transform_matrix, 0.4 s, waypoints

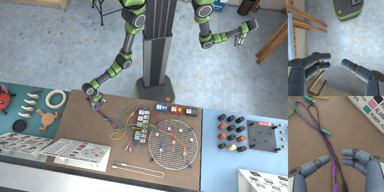R 383 -612 946, 42 -20 -89, 27 -90 33, 23, tips 0 -21 130, 12 19 130, -12 19 130. L 99 663 1090, 24 -18 -96, -91 30 -28, 23, tips 0 21 129, 12 -20 131, -12 -19 131. Base. Camera 988 -344 2389, -40 8 -91, 20 98 0
right matrix: 0.868 0.270 0.416 0.383 0.377 -0.904 -0.200 -0.612 0.322 0.330 -0.887 0.946; gripper: 0.023; thumb: 0.000 -0.021 0.130; index: 0.012 0.019 0.130; middle: -0.012 0.019 0.130
left matrix: -0.337 -0.911 0.237 0.099 -0.937 0.300 -0.177 0.663 0.090 -0.282 -0.955 1.090; gripper: 0.023; thumb: 0.000 0.021 0.129; index: 0.012 -0.020 0.131; middle: -0.012 -0.019 0.131
base: 0.000 0.000 0.000

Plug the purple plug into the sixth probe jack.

right matrix: 0.986 0.164 0.029 0.251 0.167 -0.971 -0.169 -0.675 0.000 0.172 -0.985 0.898; thumb: 0.000 -0.021 0.129; index: 0.012 0.020 0.131; middle: -0.012 0.019 0.131
left matrix: -0.337 -0.912 0.236 0.099 -0.937 0.300 -0.177 0.662 0.090 -0.280 -0.956 1.091; gripper: 0.024; thumb: 0.000 0.021 0.130; middle: -0.012 -0.020 0.131
